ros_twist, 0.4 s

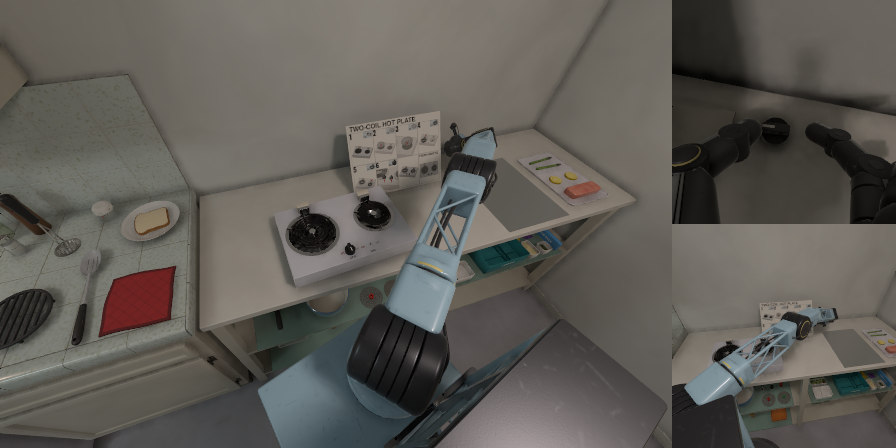R 680 -891 49, 74 -15 -65, -15 -99 6, 46, tips 0 -36 175, 30 124 157, 0 33 178, -30 125 157. Camera 4 160 841, 54 -36 -76, -55 -83 0

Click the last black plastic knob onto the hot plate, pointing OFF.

twist: {linear: {x: 0.021, y: 0.009, z: -0.044}, angular: {x: 0.00, y: -0.01, z: -0.02}}
gripper: {position: 0.046}
thumb: {thumb_x: 0.000, thumb_y: 0.000, thumb_z: 0.000}
index: {index_x: 0.000, index_y: 0.000, index_z: 0.000}
middle: {middle_x: 0.000, middle_y: 0.000, middle_z: 0.000}
ring: {ring_x: 0.000, ring_y: 0.000, ring_z: 0.000}
